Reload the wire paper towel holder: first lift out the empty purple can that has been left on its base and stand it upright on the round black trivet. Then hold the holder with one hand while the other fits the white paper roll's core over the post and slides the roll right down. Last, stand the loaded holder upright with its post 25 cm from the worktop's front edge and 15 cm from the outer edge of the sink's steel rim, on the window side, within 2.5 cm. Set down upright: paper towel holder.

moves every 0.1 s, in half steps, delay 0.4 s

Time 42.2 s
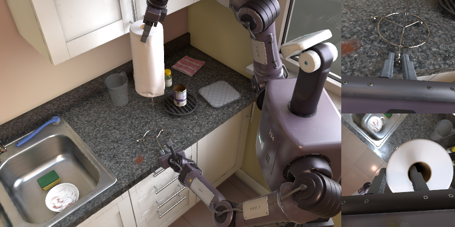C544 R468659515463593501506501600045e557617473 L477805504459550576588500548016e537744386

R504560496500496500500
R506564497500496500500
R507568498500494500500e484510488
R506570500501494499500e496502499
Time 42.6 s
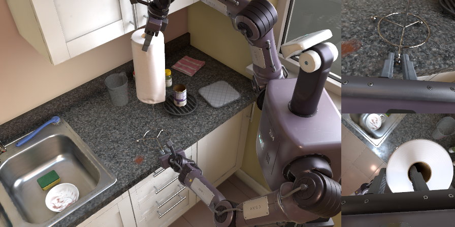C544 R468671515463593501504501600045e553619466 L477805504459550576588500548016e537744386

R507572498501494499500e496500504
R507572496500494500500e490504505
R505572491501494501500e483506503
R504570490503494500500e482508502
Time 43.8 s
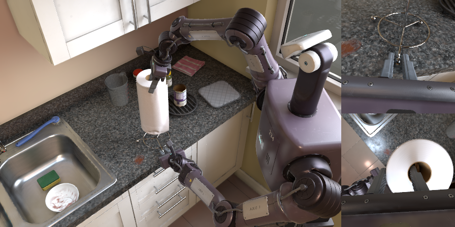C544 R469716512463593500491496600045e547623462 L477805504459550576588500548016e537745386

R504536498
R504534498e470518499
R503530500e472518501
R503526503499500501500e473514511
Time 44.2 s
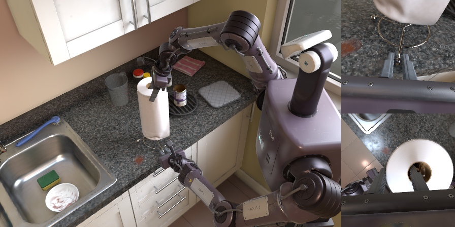C544 R469726512464593502491494599045e544625462 L477805504459550576588500548016e537745386

R503522506497500500500
R504518507497500500500
R503516506497500500500
hold
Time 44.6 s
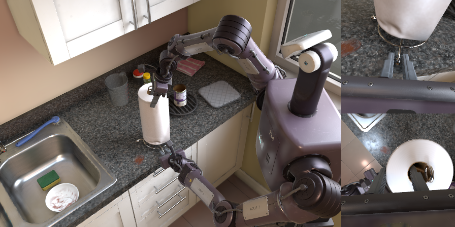C544 R469734512464593501490495599045e538628463 L477805504459550576588500548016e537745386

R503502497
R504502496
hold
hold
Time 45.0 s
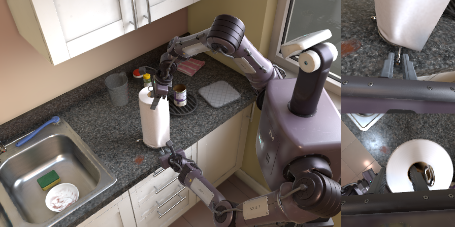C544 R469738514464593499491498600045e534629467 L477805504459550576588500548016e537744386

hold
R504502498500500500497
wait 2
R504500496
R504500496501500499497
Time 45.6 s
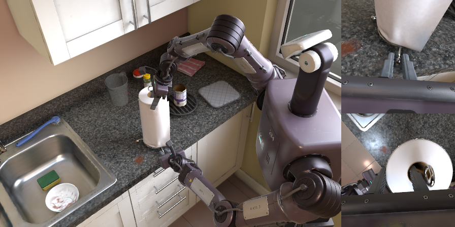C544 R469738514464593499491497600045e534629466 L477805504459550576588500548016e537744386

hold
hold
hold
hold
hold
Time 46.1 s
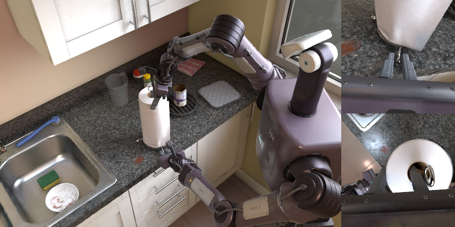C544 R469738514464593499491498600044e534629466 L477805504459550576588500548016e537744386

hold
hold
hold
hold
hold
hold
R503500497500500500497
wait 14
R506500497500500500509 L503496497500500500518
R505500494
R504500493
R503500491
hold
hold
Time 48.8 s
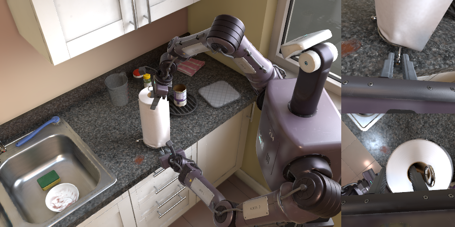C544 R469738514464593499491498600044e534629466 L477805504459550576588500548016e537744386

hold
hold
hold
hold
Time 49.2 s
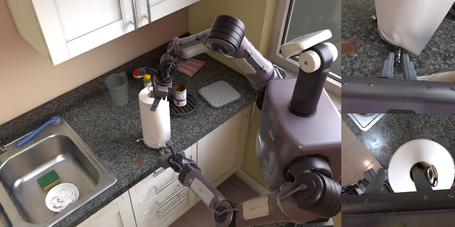C544 R469739513464593499491498600053e534629466 L477804504459550576588500548029e537744386

hold
hold
hold
hold
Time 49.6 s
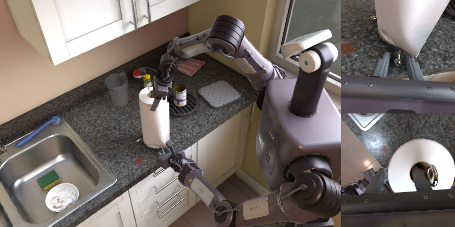C544 R469738513464593499491498600053e534629466 L477805504459550576588500548034e537744386

R503484497 L512494481
R503470497 L524486460
R503456497 L533478438
R504448496 L540470425
R503438497 L544462424
R503434503501500501487e530482503 L547456426501502501500e517504409
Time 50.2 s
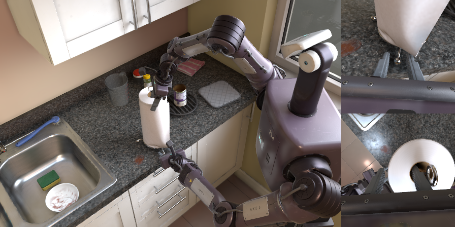C544 R469737513464593499491498600053e536628465 L478804502459551576588500548034e537746380

R499446524499500510500 L545452429
R496462543495500517500e500492533 L543450431
R493488551494500521500e478504535 L542450435
R494512547495500520500e471508539 L538456439
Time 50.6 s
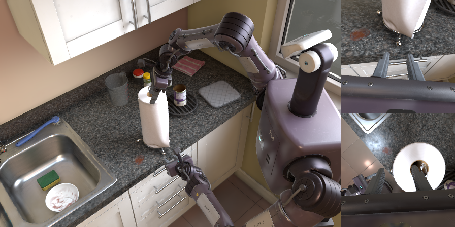C544 R469727513464593499490498600053e540626463 L486798488459550576588500548034e538748363

R497530527498500511500e474510533 L528466452500500500500
R500540506 L520476467
R503538497 L511488483
R504530496 L505494494
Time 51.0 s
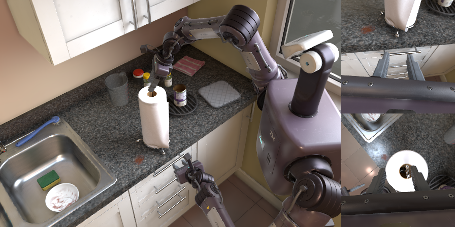C544 R468718520454589496491499600041e542624469 L495787472459550576588500547034e543746344

R504516498
R503504500
hold
hold
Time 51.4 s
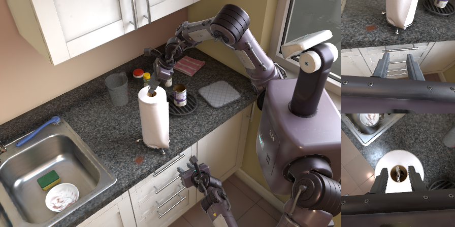C544 R467726524449586495491500600040e537626474 L500782465459550576588500547034e545744336

R503498497499500501495
L501500499
R503498497
hold
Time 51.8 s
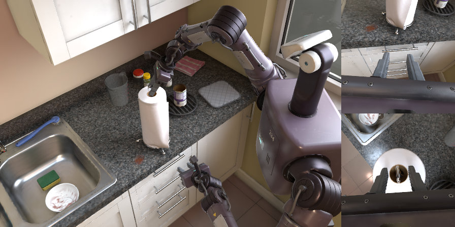C544 R467729524449586495491500600040e536627474 L500782465459550576588500547034e545744336

R503496497501500501495
hold
R503498497500500500495
hold
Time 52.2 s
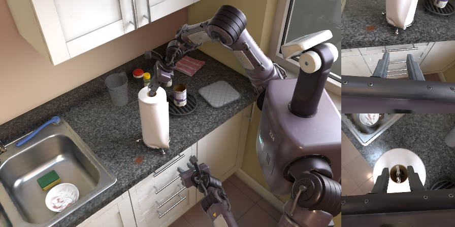C544 R467729524449586495491501600035e536627475 L500782465459550576588500547034e545744336

R504498498500500500495
R504498498
R503498497500500500495
hold
